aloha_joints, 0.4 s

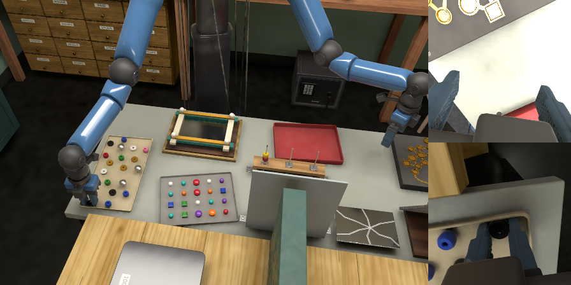R joints 34 39 41 0 -80 -18, 561 -527 18, -1 0 -100, -28 -96 0, 24. L joints 35 34 71 1 -104 0, 548 529 137, 0 0 -100, 57 -82 0, 94. Torso joints 794. Base. Camera 1338 -244 1078, -67 12 -73, 17 99 0
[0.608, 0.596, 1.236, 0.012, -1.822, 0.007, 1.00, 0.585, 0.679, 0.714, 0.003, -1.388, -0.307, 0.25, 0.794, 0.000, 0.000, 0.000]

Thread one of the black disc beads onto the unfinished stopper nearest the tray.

[0.608, 0.597, 1.236, 0.012, -1.821, 0.006, 1.00, 0.579, 0.652, 0.792, 0.003, -1.438, -0.300, 0.17, 0.794, 0.000, 0.000, 0.000]
